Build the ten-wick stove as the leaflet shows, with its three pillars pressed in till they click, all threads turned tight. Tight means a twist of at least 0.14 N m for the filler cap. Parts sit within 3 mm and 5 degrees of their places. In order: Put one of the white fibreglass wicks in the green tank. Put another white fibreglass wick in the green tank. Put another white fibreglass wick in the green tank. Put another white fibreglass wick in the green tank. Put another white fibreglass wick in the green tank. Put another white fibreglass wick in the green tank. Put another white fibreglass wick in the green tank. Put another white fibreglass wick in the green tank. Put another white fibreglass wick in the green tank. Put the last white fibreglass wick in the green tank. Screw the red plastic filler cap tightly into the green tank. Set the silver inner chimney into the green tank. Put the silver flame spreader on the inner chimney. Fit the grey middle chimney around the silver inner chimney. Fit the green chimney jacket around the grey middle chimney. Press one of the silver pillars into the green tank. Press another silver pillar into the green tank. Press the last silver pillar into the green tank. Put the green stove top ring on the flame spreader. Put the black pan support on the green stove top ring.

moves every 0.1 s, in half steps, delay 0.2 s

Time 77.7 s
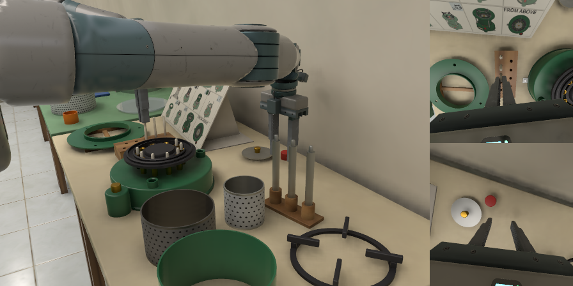C522 R540611498500600499559500420054e511528419 L440594540500600500559500419007e359505557

L499390491e498448494
L504388471e507446493
L508404444
L513430407
L517450378
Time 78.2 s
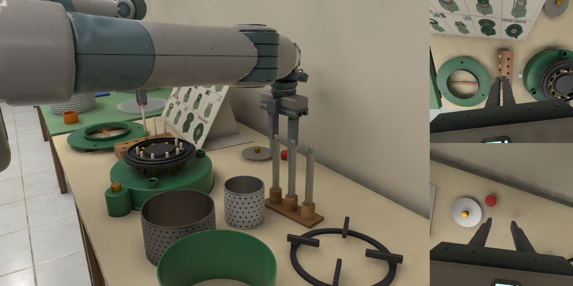C522 R540611498500600499559500420054e511528419 L440575536500600500559500419007e358497556

L520462360
L521468351e585462484
L520470350
L520472350
L518474358
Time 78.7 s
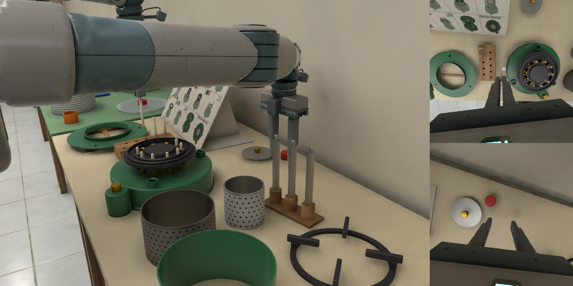C522 R540610498500600499559500420054e511528419 L444567510500600501559501419007e372489553

L515480375
L510494407
L506506441
L503512469
hold
